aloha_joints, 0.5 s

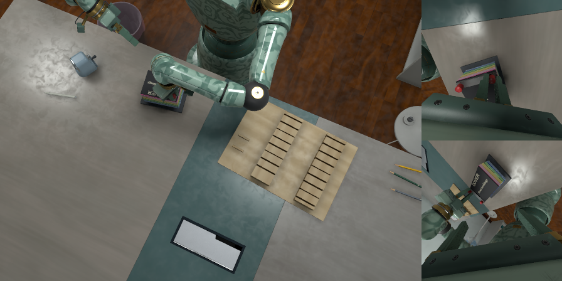R joints 91 49 -54 114 -97 102 -131, 461 -120 985, -13 63 -77, -29 -77 -58, 110. L joints 97 26 -77 103 -140 125 112, 511 88 858, 0 0 -100, 99 -15 0, 14. Torso joints 183. Base. Camera 808 502 1991, -20 -17 -96, -59 81 -2
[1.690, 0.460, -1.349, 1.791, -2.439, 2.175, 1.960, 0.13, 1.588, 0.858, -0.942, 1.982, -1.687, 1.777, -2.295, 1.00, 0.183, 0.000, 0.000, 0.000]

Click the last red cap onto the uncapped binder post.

[1.669, 0.460, -1.356, 1.786, -2.450, 2.156, 1.964, 0.00, 1.589, 0.856, -0.944, 1.977, -1.688, 1.778, -2.297, 1.00, 0.183, 0.000, 0.000, 0.000]
